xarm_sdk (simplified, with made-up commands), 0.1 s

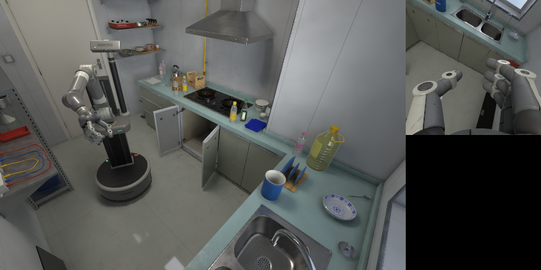R 720 58 1198, 67 46 -59, 69 -67 27, 48, tips 0 -37 176, 30 34 178, 0 34 178, -30 34 178. Base. Camera 1734 241 1859, -75 31 -59, 37 93 2
arm.set_servo_cartesian([720.5, 57.8, 1197.6, 155.4, -49.7, 65.2])
arm.set_gripper_position(266)
arm.move_thumb(0.0, -36.7, 175.8)
arm.move_index(30.3, 34.3, 178.2)
arm.move_middle(0.0, 34.3, 178.2)
arm.move_ring(-30.3, 34.3, 178.2)
base.move(0.0, 0.0, 0.0)

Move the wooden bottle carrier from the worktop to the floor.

arm.set_servo_cartesian([721.2, 58.4, 1197.0, 155.4, -49.7, 65.2])
arm.set_gripper_position(267)
arm.move_thumb(0.0, -36.8, 175.7)
arm.move_index(30.3, 35.0, 178.1)
arm.move_middle(0.0, 35.0, 178.1)
arm.move_ring(-30.3, 35.0, 178.1)
base.move(9.5, 0.2, 2.5)
